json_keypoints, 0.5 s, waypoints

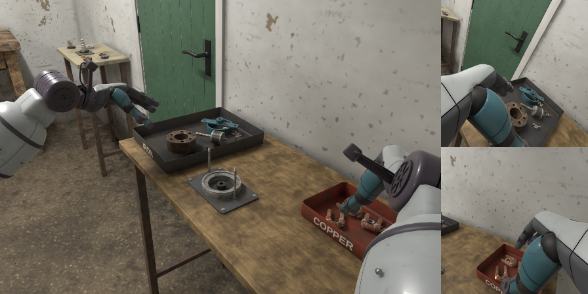R 726 -254 153, 13 53 -84, 95 17 26, 43, tips 21 14 153, 22 101 155, 8 54 93. L 585 320 157, 68 -45 -57, -55 -84 1, 119, tips 21 14 152, 30 -128 154, 6 -131 154. Camera 194 -507 532, 54 69 -48, 79 -61 1
{"right": {"points": [710.1, -317.5, 253.5, 696.1, -259.3, 144.8, 756.3, -248.3, 161.4], "thumb": [21.3, 13.9, 153.0], "index": [21.6, 101.4, 154.7], "middle": [8.4, 54.1, 92.7]}, "left": {"points": [502.5, 374.6, 225.5, 546.6, 261.9, 157.9, 622.5, 378.3, 156.0], "thumb": [21.5, 14.1, 151.6], "index": [29.7, -127.7, 154.2], "middle": [5.5, -130.5, 154.5]}}

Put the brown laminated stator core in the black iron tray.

{"done": true}
